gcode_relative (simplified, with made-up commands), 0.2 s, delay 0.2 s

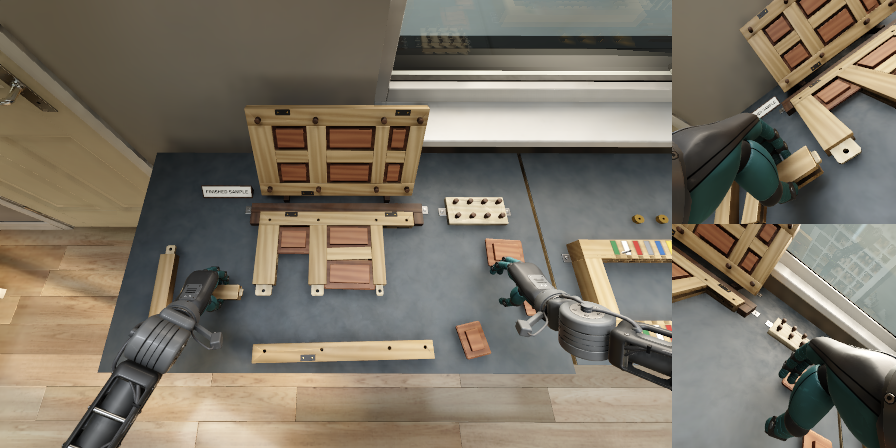R 329 -400 83, 0 0 -100, 100 0 0, 55, tips 15 12 125, 24 82 126, 7 82 125, -10 40 66. L 315 278 81, 3 1 -100, -100 0 -3, 29, tips 15 -26 124, 23 -70 125, 6 -70 125, -10 -42 56. Base. Head 0 69. Camera 216 0 785, 36 0 -93, 0 -100 0

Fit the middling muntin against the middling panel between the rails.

T1 G91 G1 X0.0 Y0.0 Z0.0 A0.0 B0.0 C0.0 S55.9
T2 G91 G1 X-7.1 Y-43.9 Z-2.1 A0.0 B0.0 C0.0 S14.8
